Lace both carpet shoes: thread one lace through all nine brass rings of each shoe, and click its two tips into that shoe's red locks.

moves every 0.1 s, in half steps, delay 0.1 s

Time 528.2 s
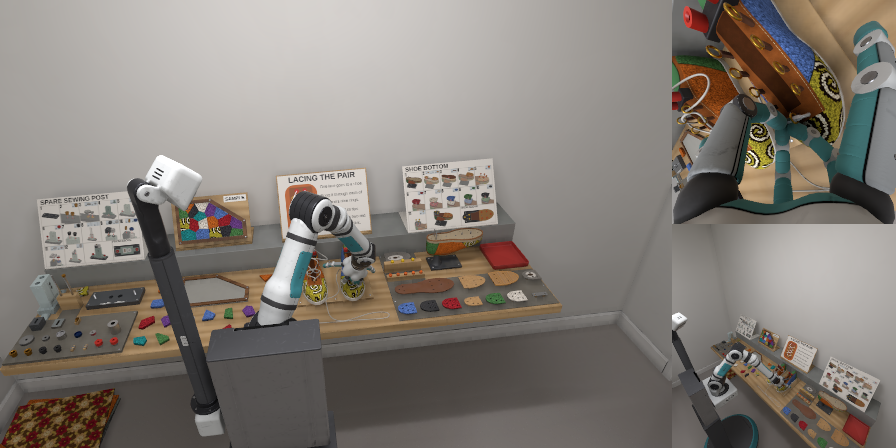C532 R504783597475582552494552415000t500491632i601467638m507508633r496502634l399467638e480655510

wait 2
R502498499501500502500t500501499i502499500m498499499r502501499l498499499
Rt500498500i506498496m500501499r499504499l494498496
Rt500495501i509497493m501503500r496508500l491497492
Rt500495501i505498495m502503500r496509500l491497492
Rr497507500
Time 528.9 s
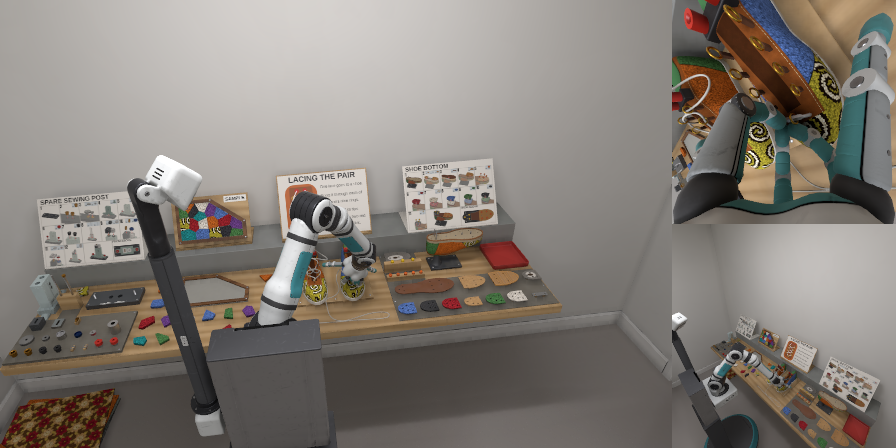C532 R504783597474581552494552415005t500489632i606466636m507510633r494505633l394465635e481655510

Ri503499497
Ri504499497m501500500
hold
R500492497
R502480496498496501500i504499497
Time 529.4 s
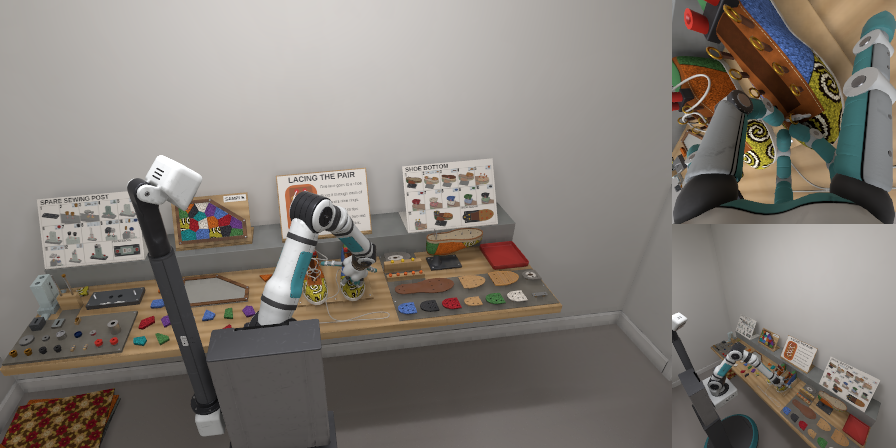C532 R504783597474581552494552415013t500486633i608465634m508512633r491512633l387463629e481655509

R505476493498490501500i504499496
R511482491500484503500
R515490490501478504500
R518494493502470506500
R518496493505466506500
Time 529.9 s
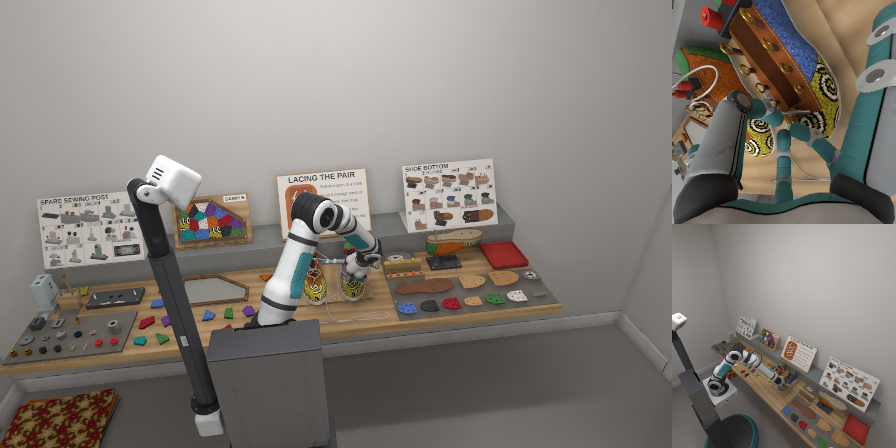C532 R506779595467581548502552415013t500486633i612464630m509512633r491512633l387463629e482655509

R515498496505466506500
R512500498505470506500
R507500499505476506500
R509498498506476508500
R513498500509468511500
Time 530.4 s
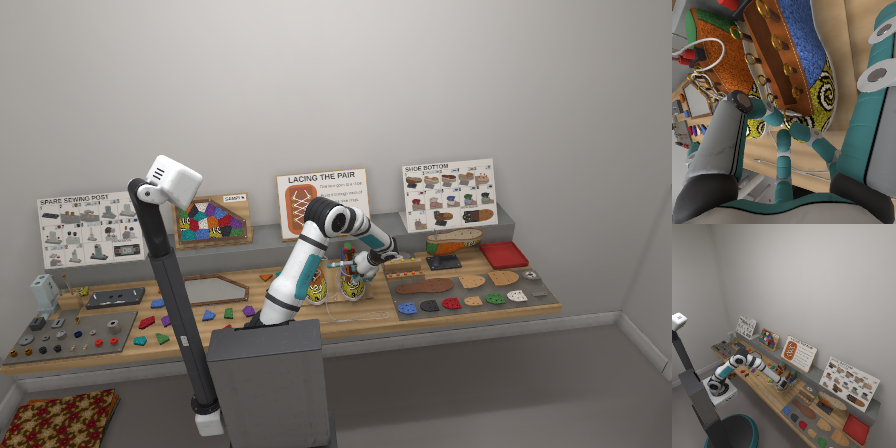C532 R510778594449576539524557422013t500486633i612464629m509512633r491512633l387463629e492664514

R516500500511462514500
R514502499513462515500
R512502498511470514500
R509504498509480508500
R504502499505490503500
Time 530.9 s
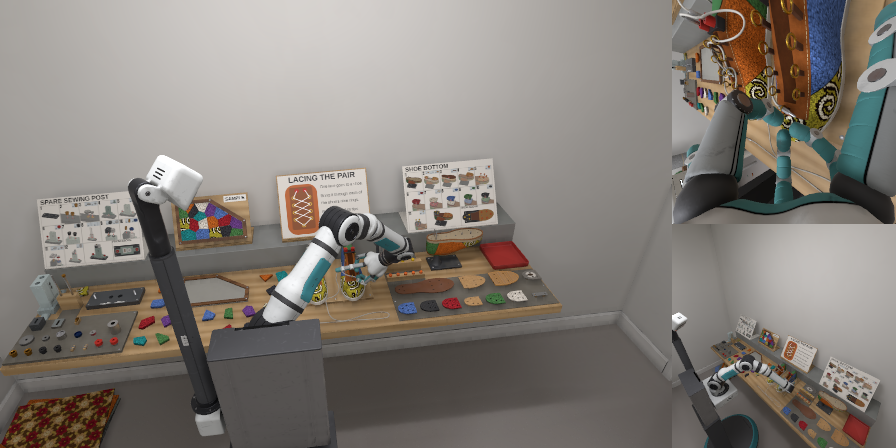C532 R513779594431567528538567436013t500486633i612464629m509512633r491512633l387463629e500674519

R499500498501496502500
hold
R499498498
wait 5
R496496498
hold
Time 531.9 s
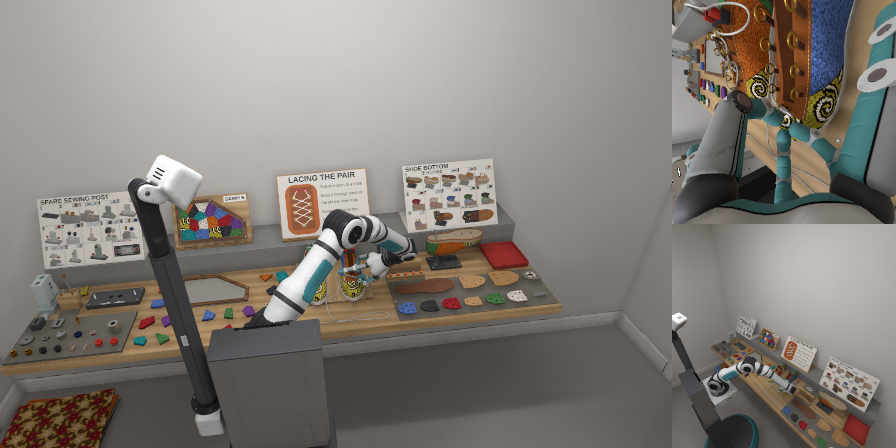C532 R514779594428565526540569440013t500486633i612464629m509512633r491512633l387463629e501677520

hold
R499498498
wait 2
R497498500499506496500
R497498500497512490500
R494498499496520485500
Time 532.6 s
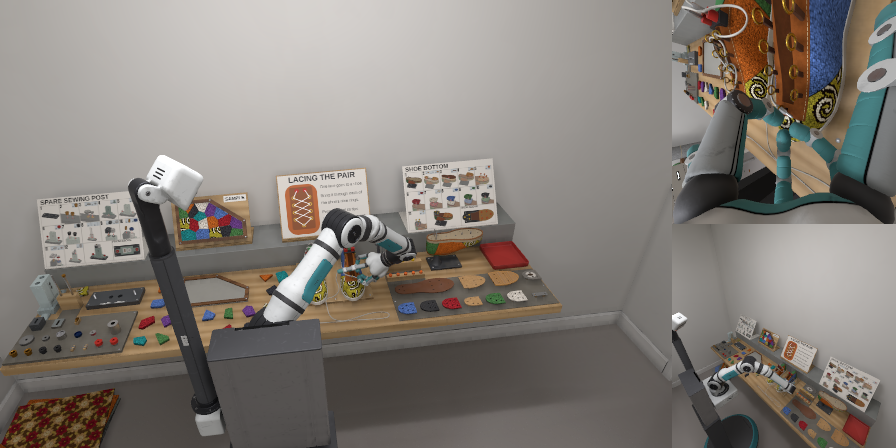C532 R513779595431566528540568438013t500486633i612464629m509512633r491512633l387463629e501676520

R494500499496524483500
R494500499497526481500
R494500502497528481500
R494502502497530481500
R494502502499528483500
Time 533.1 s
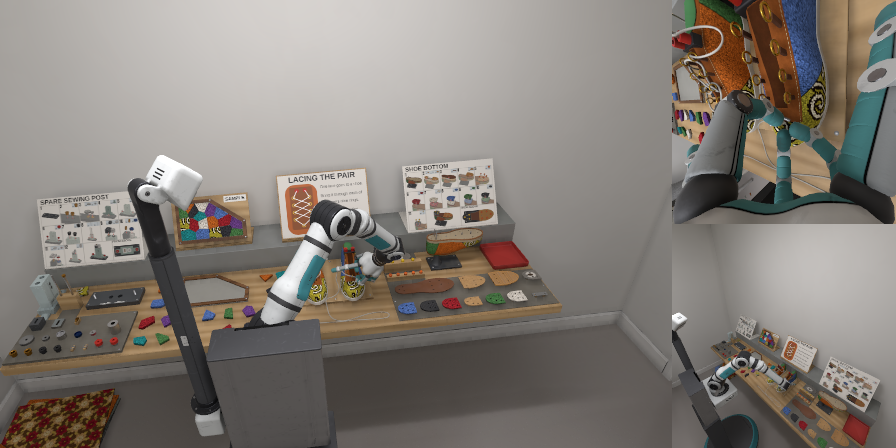C532 R513781596452578541533559426013t500486633i612464629m509512633r491512633l387463629e492664514

R494500499499524486500
R494502499498520488500
R494510502499512493500
R493516504500506497500
R494516502
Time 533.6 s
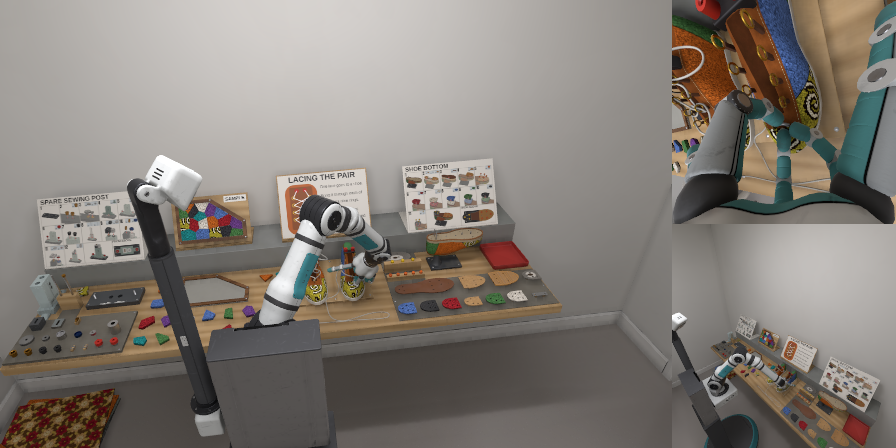C532 R512783597466582546526555421013t500486633i612464629m509512633r491512633l387463629e487660513

R494512499
R497506500
hold
hold
Rt500502500m499499500r501498500
Rt500505500m497496500r503496500
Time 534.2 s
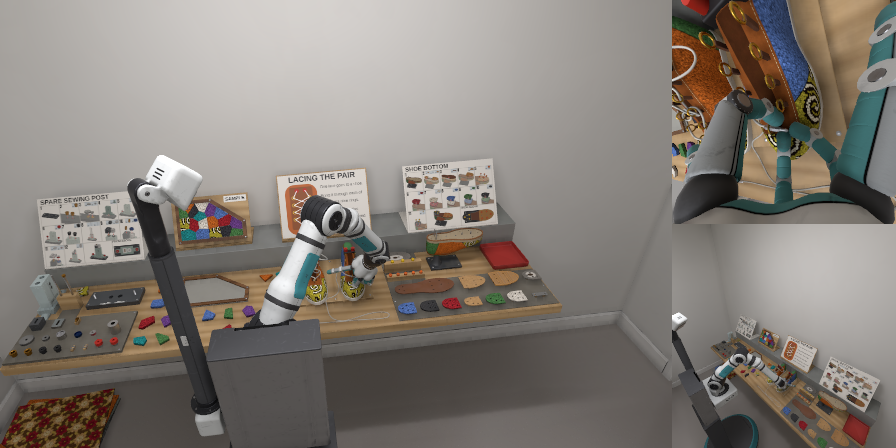C532 R511785598466582546526555421013t500486633i612464629m509512633r491512633l387463629e487661514

Rt500505500
Rt500506500m497496500r504496500
Rt500505500m496496500r504495500
Rt500500499m497497500r502498499
Rt500502497i499500501m498498497r502498497l501500501
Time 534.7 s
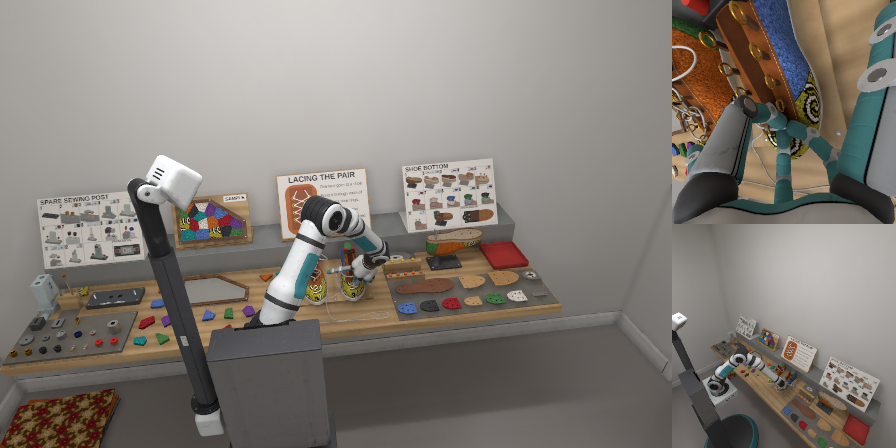C532 R511785598466582546526556421003t500492634i612464629m507508634r493508635l387463629e487661514

Rt500505495i496501504m497497495r504497495l505501504
Rt500507495i494502505m496496495r505496495l506502505
Rt500506496i494502505l506502505
Ri494502505l506502505
Ri494502505r504495495l506502505
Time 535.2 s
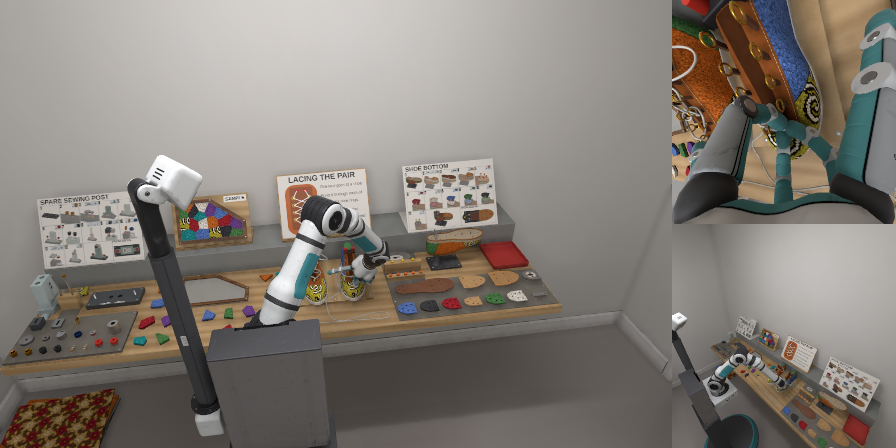C532 R511785598466582546526555421001t500493632i607465634m506507632r494507633l393465633e487661514

Ri494502504l506502504
Rt500504497i494502504l506502504
R503498495500508500500i494502504l506502504
R509498492499514498500i493502504r505496496l507502504
R511498491500518497500l507502504
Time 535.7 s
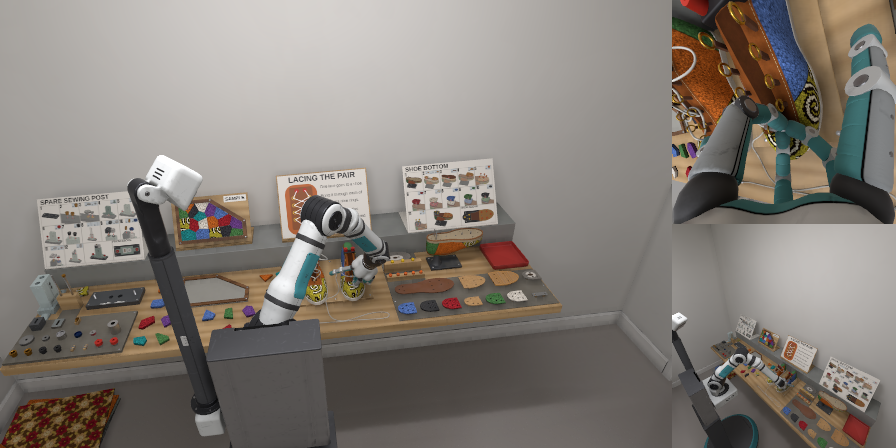C532 R512785598467582547524555420001t500493632i599468640m506506632r493507633l401468640e487661513

R511496491502518499500l506502503
R511498491500520500500i496501502l505502503
R512496490500518500500
R509486492500512500500
R507470496499506498500
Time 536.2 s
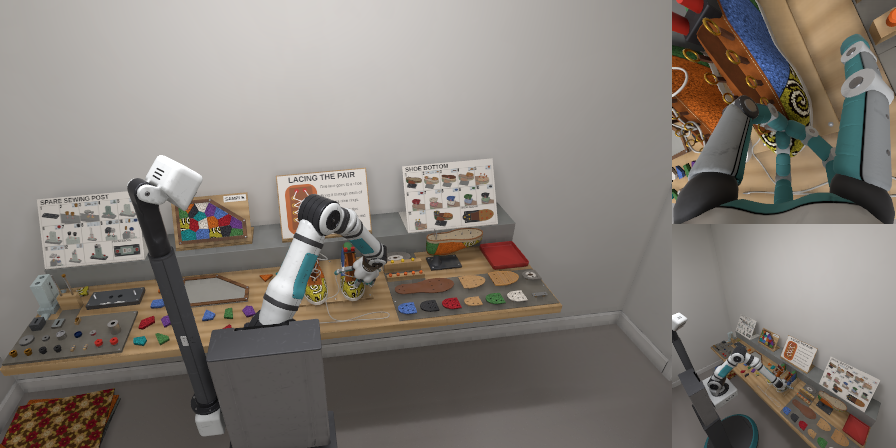C532 R515785596476582552510555417001t500493632i591470644m506506632r493507633l410471645e486658510

R507452505492496491500i498501501
R509436511484488484500
R510420515479484478500
R511408517477480475500
R511396514484478474500
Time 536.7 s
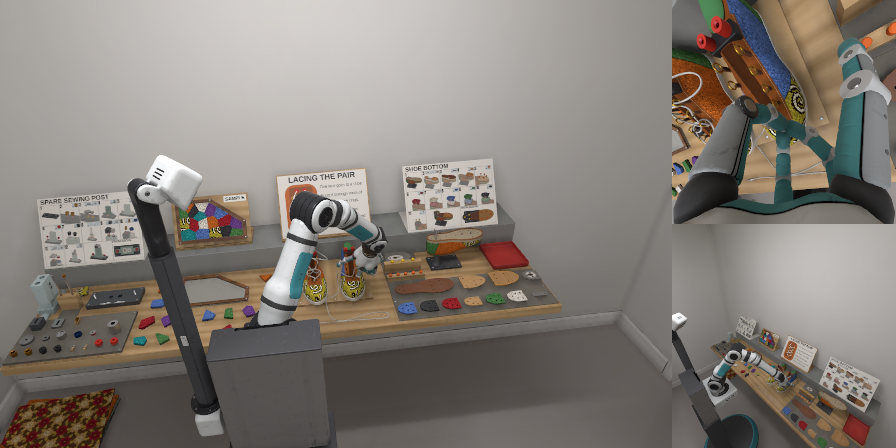C532 R518769598484590540522543413001t500493632i589471645m506506632r493507633l411471645e478652506

R509390511494478477500
R506386511499476477500
R505386509502476477500
R505386509505476478500
R506386508503478479500
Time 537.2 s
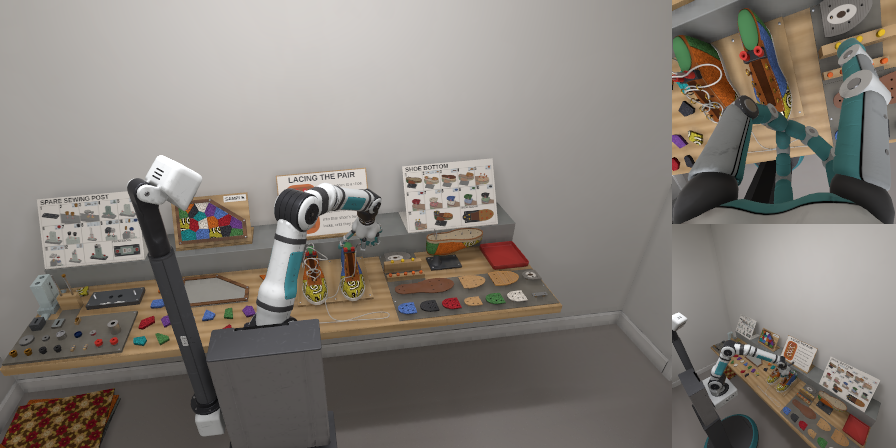C532 R521743601495594534546533418001t500493632i589471645m506506632r493507633l411471645e471647500

R506386508503478479500
R506386508503476479500
R506386508503476479500
R506386508503478479500
R506386508506478479500
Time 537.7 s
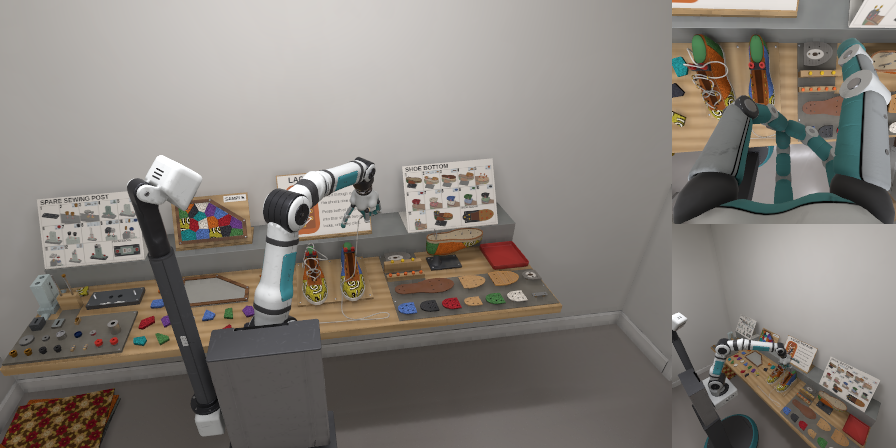C532 R523709604507592538571522433001t500493632i589471645m506506632r493507633l411471645e465644493

R508386509507478481500
R506386508507478481500
R506386508507478481500
R506386508509478480500
R508388506509480480500
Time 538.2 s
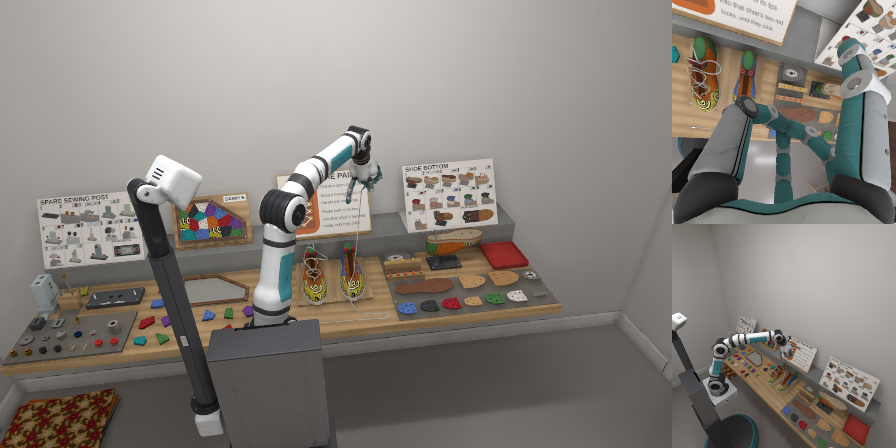C532 R525678607515587546586511450001t500493632i589471645m506505632r493507633l411471645e464643492

R508390506509480480500
R506396508507482481500r506495495
R505410506507486484500
R504428505505488488500
R504446502504490489500
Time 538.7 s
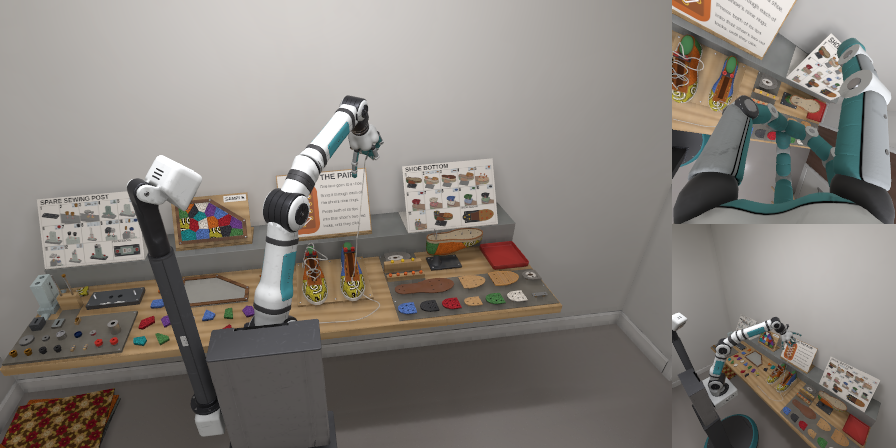C532 R527652609522581555594499465001t500493632i589471645m506505632r494507633l411471645e467645496

R503464500502494493500
R500480500502498496500
hold
hold
hold
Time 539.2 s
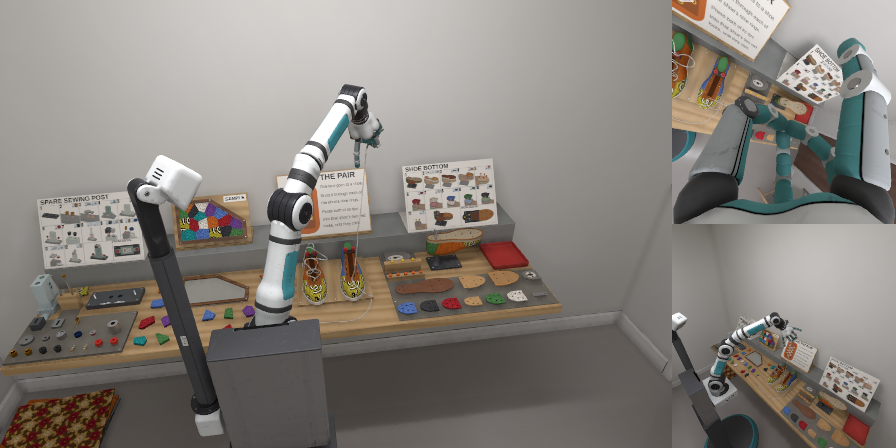C532 R527645610523579557595494469001t500493632i589471645m506505632r494507633l411471645e468646498

hold
hold
R501498494
hold
R502498496
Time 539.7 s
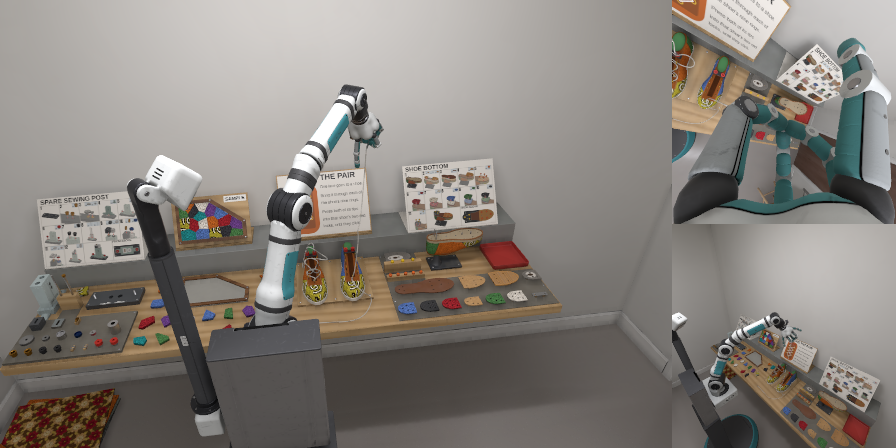C532 R527645610523579557595495469001t500493632i589471645m506505632r494507633l411471645e468646498

hold
hold
hold
hold
R499512498497494497500
R497526503494486492500
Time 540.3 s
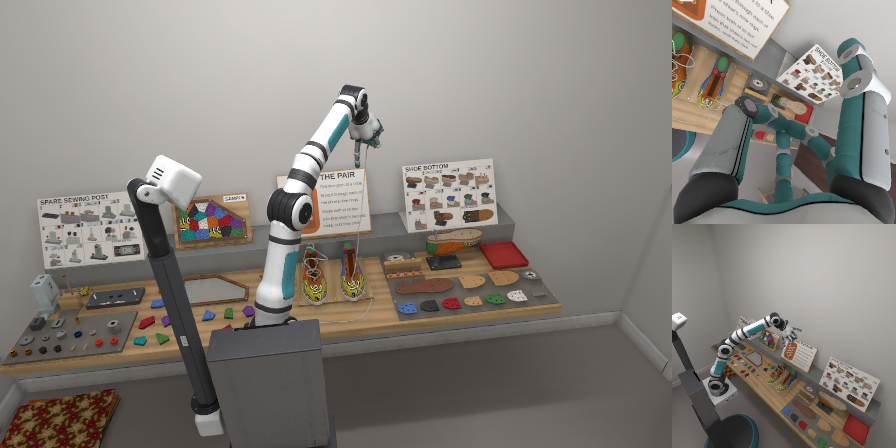C532 R527646610523579557595494470001t500493632i589471645m506505632r494507633l411471645e467646498

R494544508489476486500
R493560511483468483500
R492578515479458478500
R490592519477452475500
R489602522475446474500
